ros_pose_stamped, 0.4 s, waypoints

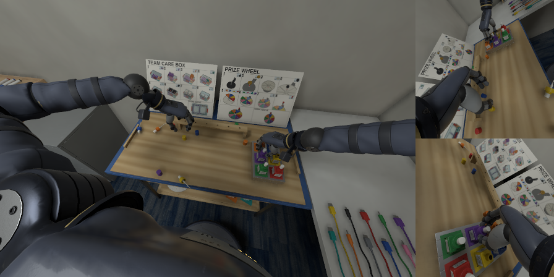R 516 -72 99, 1 0 -100, 52 85 0, 17, tips 14 30 123, 23 63 125, 6 63 125, -10 42 56, -22 42 51. L 429 280 193, 0 0 -100, -57 82 0, 34, tips 15 -22 124, 23 -71 125, 6 -71 125, -10 -40 66, -21 -40 59. Base. Head 23 53. Camera 119 31 624, 56 24 -79, 39 -92 0
right_pose: {position: {x: 0.5158, y: -0.0716, z: 0.0989}, orientation: {x: 0.270, y: 0.963, z: -0.001, w: 0.004}}
right_gripper: {position: 0.0175}
right_thumb: {thumb_x: 0.0145, thumb_y: 0.0301, thumb_z: 0.1235}
right_index: {index_x: 0.0233, index_y: 0.0625, index_z: 0.1247}
right_middle: {middle_x: 0.0060, middle_y: 0.0627, middle_z: 0.1247}
right_ring: {ring_x: -0.0104, ring_y: 0.0418, ring_z: 0.0564}
right_little: {little_x: -0.0219, little_y: 0.0421, little_z: 0.0511}
left_pose: {position: {x: 0.4295, y: 0.2804, z: 0.1929}, orientation: {x: -0.301, y: 0.954, z: -0.001, w: 0.000}}
left_gripper: {position: 0.0339}
left_thumb: {thumb_x: 0.0149, thumb_y: -0.0224, thumb_z: 0.1239}
left_index: {index_x: 0.0234, index_y: -0.0712, index_z: 0.1252}
left_middle: {middle_x: 0.0063, middle_y: -0.0714, middle_z: 0.1248}
left_ring: {ring_x: -0.0097, ring_y: -0.0400, ring_z: 0.0661}
left_little: {little_x: -0.0210, little_y: -0.0396, little_z: 0.0591}
base: {forward: 0.0000, left: 0.0000, turn_left: 0.000}
head: {pan: 0.400, tilt: 0.918}

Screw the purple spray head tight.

right_pose: {position: {x: 0.5164, y: -0.0726, z: 0.0990}, orientation: {x: 0.335, y: 0.942, z: 0.000, w: -0.001}}
right_gripper: {position: 0.0025}
right_thumb: {thumb_x: 0.0184, thumb_y: 0.0487, thumb_z: 0.1175}
right_index: {index_x: 0.0220, index_y: 0.0537, index_z: 0.1219}
right_middle: {middle_x: 0.0057, middle_y: 0.0541, middle_z: 0.1216}
right_ring: {ring_x: -0.0104, ring_y: 0.0423, ring_z: 0.0559}
right_little: {little_x: -0.0212, little_y: 0.0411, little_z: 0.0520}
left_pose: {position: {x: 0.4300, y: 0.2793, z: 0.1936}, orientation: {x: -0.301, y: 0.954, z: 0.000, w: 0.001}}
left_gripper: {position: 0.0341}
left_thumb: {thumb_x: 0.0151, thumb_y: -0.0221, thumb_z: 0.1239}
left_ring: {ring_x: -0.0097, ring_y: -0.0405, ring_z: 0.0655}
left_little: {little_x: -0.0208, little_y: -0.0396, little_z: 0.0591}
